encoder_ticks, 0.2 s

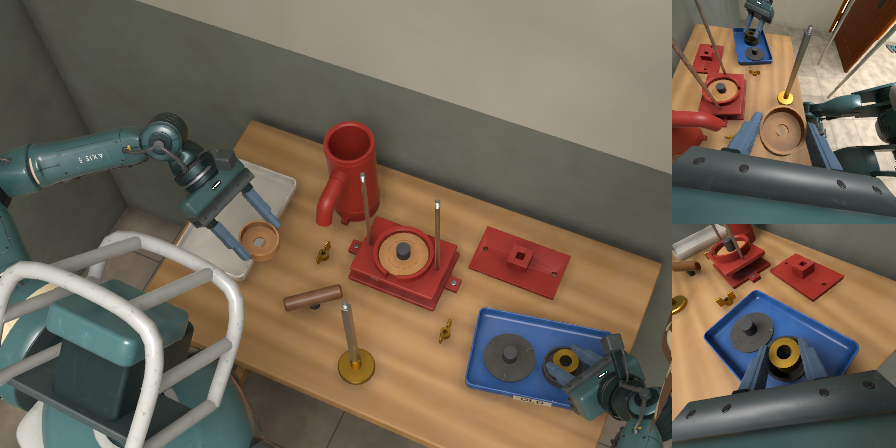R joints 51 60 -66 67 -49 59 -88, 532 -326 40, 27 73 -62, 94 -35 0, 40. L joints 64 68 -63 118 -59 64 -53, 380 143 215, -5 -77 -64, -100 7 0, 59. Torso joints 248. Base. Camera -92 -484 1532, 36 35 -86, 58 -81 -9
2625,2727,1301,2814,1493,2725,1049,40,2781,2817,1333,3389,1382,2774,1445,59,248,0,0,2048

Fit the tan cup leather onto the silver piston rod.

2625,2727,1301,2814,1493,2725,1049,30,2839,2772,1329,3469,1289,2705,1667,53,248,0,0,2048
